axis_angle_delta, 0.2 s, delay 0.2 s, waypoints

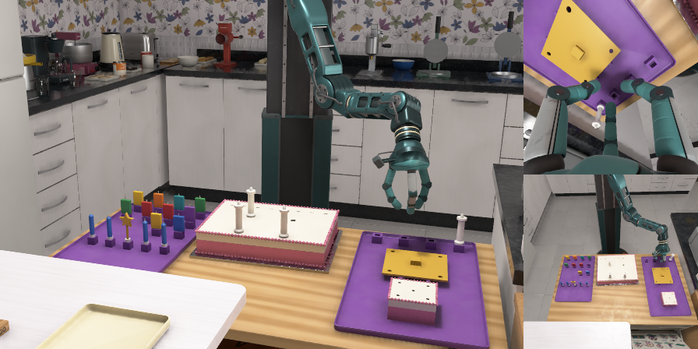R 506 288 134, 7 6 -100, -100 -2 -7, 36, tips 0 -26 152, 23 13 152, -23 13 152. Base. Camera 1989 38 653, -95 -7 -29, -8 100 1

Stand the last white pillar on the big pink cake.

position: -1.2 5.5 -0.8; rotation: 0.00 -0.13 0.99 17.6; gripper: 3.6; thumb: 0.0 0.0 0.0; index: 0.0 0.0 -0.1; middle: 0.1 0.0 0.0
base: 0.0 0.0 0.0
